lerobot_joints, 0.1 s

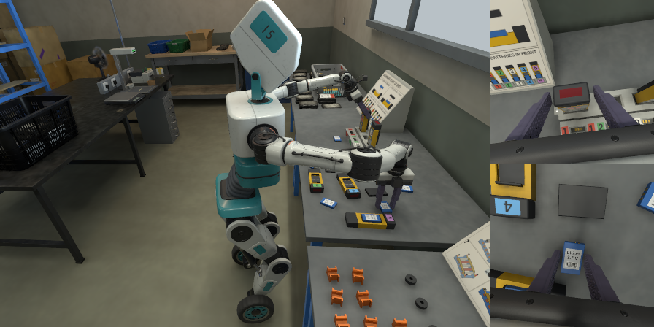R joints 96 42 -109 83 -83 75 -40, 530 -263 839, 0 0 -100, 98 -18 0, 46. L joints 85 38 -70 50 -102 66 -3, 743 349 977, 55 -13 -82, -22 -98 0, 81. Torso joints 327. Base. Camera -91 -1031 1595, 7 85 -53, 99 -12 -6
{"right_j1.pos": 96.2, "right_j2.pos": 41.8, "right_j3.pos": -109.4, "right_j4.pos": 83.1, "right_j5.pos": -83.5, "right_j6.pos": 75.4, "right_j7.pos": -40.0, "right_grip.pos": 36, "left_j1.pos": 85.5, "left_j2.pos": 38.0, "left_j3.pos": -70.0, "left_j4.pos": 50.3, "left_j5.pos": -102.2, "left_j6.pos": 66.2, "left_j7.pos": -2.5, "left_grip.pos": 63, "t1.pos": 326.7, "forward.pos": 0.0, "left.pos": 0.0, "turn_left.pos": 0.0}

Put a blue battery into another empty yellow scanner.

{"right_j1.pos": 96.1, "right_j2.pos": 41.8, "right_j3.pos": -109.4, "right_j4.pos": 83.1, "right_j5.pos": -83.5, "right_j6.pos": 75.3, "right_j7.pos": -40.1, "right_grip.pos": 21, "left_j1.pos": 85.5, "left_j2.pos": 38.0, "left_j3.pos": -70.0, "left_j4.pos": 50.3, "left_j5.pos": -102.3, "left_j6.pos": 66.2, "left_j7.pos": -2.5, "left_grip.pos": 63, "t1.pos": 326.7, "forward.pos": 0.0, "left.pos": 0.0, "turn_left.pos": 0.0}
